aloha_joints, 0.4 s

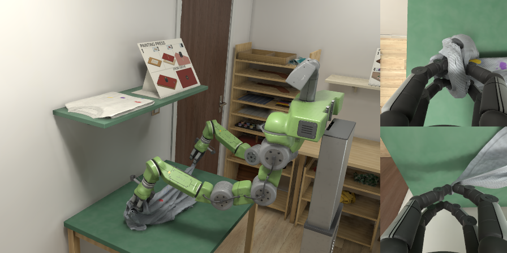R joints 11 20 37 54 151 106 46, 690 -294 933, 40 1 -92, -1 100 0, 0, tips 18 7 143, 18 22 144, -18 4 147, -18 -5 147. L joints 15 7 51 54 41 -107 110, 647 325 934, 40 0 -91, 0 -100 0, 3, tips 18 30 146, 18 12 139, -18 10 141, -18 29 145. Torso joints 725. Base. Camera -265 1511 1854, 46 -83 -33, -87 -50 5
[0.270, 0.128, 0.885, 0.936, 0.707, -1.872, 1.921, 0.02, 0.018, 0.030, 0.146, 0.018, 0.012, 0.139, -0.018, 0.010, 0.141, -0.018, 0.029, 0.145, 0.191, 0.346, 0.637, 0.951, 2.639, 1.848, 0.804, 0.00, 0.018, 0.007, 0.143, 0.018, 0.022, 0.144, -0.018, 0.004, 0.147, -0.018, -0.005, 0.147, 0.725, 0.000, 0.000, 0.000]

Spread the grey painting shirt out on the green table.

[0.249, 0.461, 0.600, 0.652, 0.587, -1.666, 1.827, 0.00, 0.018, -0.001, 0.134, 0.018, 0.038, 0.116, -0.018, 0.039, 0.115, -0.018, -0.012, 0.126, 0.159, 0.689, 0.337, 0.636, 2.721, 1.599, 0.927, 0.00, 0.018, 0.028, 0.126, 0.018, -0.016, 0.124, -0.018, -0.038, 0.112, -0.018, 0.038, 0.112, 0.725, 0.000, 0.000, 0.000]
